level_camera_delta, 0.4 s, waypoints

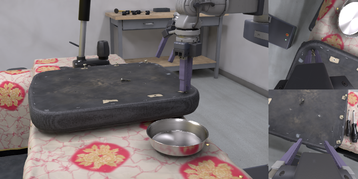R 114 261 1158, -41 88 -22, -47 0 88, 80. L 150 289 874, 0 100 0, -70 0 -72, 12. Camera 378, 0 32 95, 100 1 0

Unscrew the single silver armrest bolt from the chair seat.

R500499500500501499500 L500500500501399500498
